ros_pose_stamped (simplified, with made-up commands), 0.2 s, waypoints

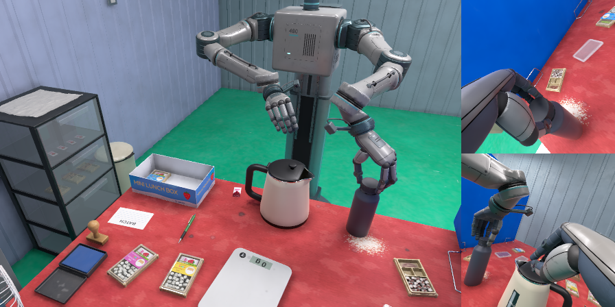R 605 140 232, 39 58 -72, 76 24 60, 0, tips 15 47 120, 22 57 122, 4 51 123, -12 51 119, -28 53 107. L 700 382 170, 1 -1 -100, -33 -94 0, 36, tips 16 -23 121, 21 -74 123, 3 -74 124, -12 -65 120, -28 -67 108. Camera 1452 394 677, -75 -41 -52, -48 88 -2
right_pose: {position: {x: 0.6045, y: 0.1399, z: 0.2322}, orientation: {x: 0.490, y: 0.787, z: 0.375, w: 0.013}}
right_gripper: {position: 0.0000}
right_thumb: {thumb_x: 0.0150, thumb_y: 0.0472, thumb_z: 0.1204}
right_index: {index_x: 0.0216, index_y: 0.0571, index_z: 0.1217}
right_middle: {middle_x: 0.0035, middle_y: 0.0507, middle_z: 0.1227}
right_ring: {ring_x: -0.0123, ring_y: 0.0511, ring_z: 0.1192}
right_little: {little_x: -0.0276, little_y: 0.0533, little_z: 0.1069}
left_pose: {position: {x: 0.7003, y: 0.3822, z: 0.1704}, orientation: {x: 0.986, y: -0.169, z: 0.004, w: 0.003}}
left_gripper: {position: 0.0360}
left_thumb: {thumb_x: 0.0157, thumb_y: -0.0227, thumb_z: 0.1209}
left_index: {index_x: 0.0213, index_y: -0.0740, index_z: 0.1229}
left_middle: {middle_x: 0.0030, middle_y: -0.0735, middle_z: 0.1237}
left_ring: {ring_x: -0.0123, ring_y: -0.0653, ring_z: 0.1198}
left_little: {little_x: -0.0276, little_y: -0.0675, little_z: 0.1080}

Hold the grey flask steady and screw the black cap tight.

right_pose: {position: {x: 0.6054, y: 0.1408, z: 0.2316}, orientation: {x: 0.489, y: 0.788, z: 0.373, w: 0.016}}
right_gripper: {position: 0.0008}
right_thumb: {thumb_x: 0.0149, thumb_y: 0.0477, thumb_z: 0.1202}
right_index: {index_x: 0.0214, index_y: 0.0551, index_z: 0.1212}
right_middle: {middle_x: 0.0040, middle_y: 0.0499, middle_z: 0.1220}
right_ring: {ring_x: -0.0124, ring_y: 0.0503, ring_z: 0.1195}
right_little: {little_x: -0.0276, little_y: 0.0535, little_z: 0.1069}
left_pose: {position: {x: 0.7014, y: 0.3809, z: 0.1695}, orientation: {x: 0.873, y: -0.487, z: 0.005, w: 0.001}}
left_gripper: {position: 0.0220}
left_thumb: {thumb_x: 0.0206, thumb_y: -0.0654, thumb_z: 0.0991}
left_index: {index_x: 0.0203, index_y: -0.0449, index_z: 0.1149}
left_middle: {middle_x: 0.0048, middle_y: -0.0531, middle_z: 0.1170}
left_ring: {ring_x: -0.0124, ring_y: -0.0659, ring_z: 0.1198}
left_little: {little_x: -0.0276, little_y: -0.0681, little_z: 0.1080}
